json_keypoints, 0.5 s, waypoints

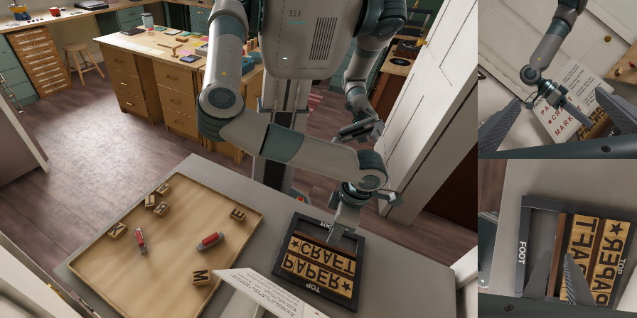R 584 53 906, 0 -1 -100, 90 -43 1, 23. L 360 130 1059, 83 -54 15, -32 -67 -67, 128. Base. Camera 968 -223 1530, -75 1 -66, 0 100 2
{"right": {"points": [583.0, 54.5, 1026.0, 564.0, 62.7, 905.8, 603.1, 44.2, 906.2]}, "left": {"points": [261.1, 194.8, 1041.1, 336.5, 79.9, 1009.4, 384.0, 179.2, 1108.3]}, "base": [0.0, 0.0, 0.000]}

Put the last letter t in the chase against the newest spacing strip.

{"right": {"points": [549.3, -64.5, 1049.4, 514.2, -54.3, 929.0, 586.7, -76.6, 929.9]}, "left": {"points": [260.9, 194.2, 1041.4, 336.3, 79.3, 1009.5, 383.9, 178.5, 1108.5]}}
